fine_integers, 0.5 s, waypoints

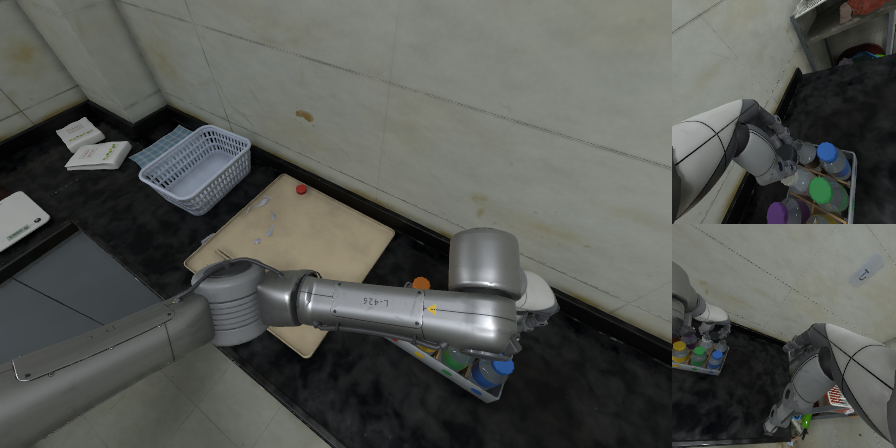R 631 -152 1206, 0 0 -100, 100 0 0, 104, tips 9 -10 133, 25 112 135, 7 113 135, -11 113 131. L 780 51 946, -1 -3 -100, -90 44 -1, 25, tips 15 -30 134, 27 -68 135, 6 -73 135, -11 -46 60. Base. Camera 451 71 1470, 33 50 -80, 81 -58 -3
63139,-15208,120614,-22209,-22215,34,10370,877,-987,13311,2490,11223,13492,653,11267,13535,-1138,11307,13135,78008,5076,94551,16526,-26471,299,2479,1513,-2968,13411,2663,-6842,13520,622,-7292,13516,-1114,-4622,6034,0,0,0

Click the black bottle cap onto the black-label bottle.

63136,-15203,120611,-22208,-22218,17,10370,878,-985,13311,2491,11222,13493,655,11266,13535,-1140,11305,13136,80989,2508,91775,16886,-26417,508,1054,1780,-5775,12421,2372,-5560,13146,588,-5801,12916,-1112,-4597,6004,-23,60,-1
